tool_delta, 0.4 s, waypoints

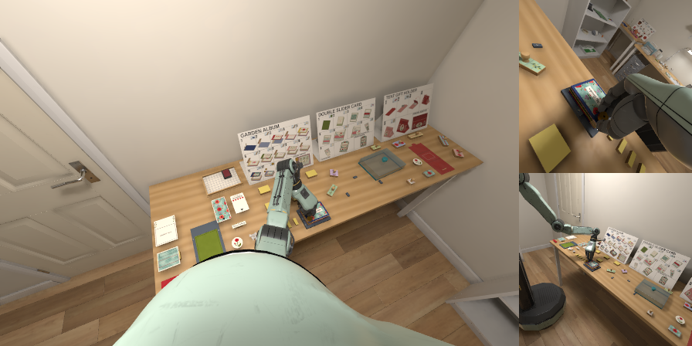R 222 868 457, 2 100 0, 73 -2 -69, 15, tips 19 38 148, 31 72 150, 8 72 149, -13 52 67. Base. Head -10 52. Camera 928, 0 79 62, 100 0 0

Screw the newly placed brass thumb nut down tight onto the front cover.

R500501499500499504503t500499500i500501500m500500500r500500500 B500500501 E500500
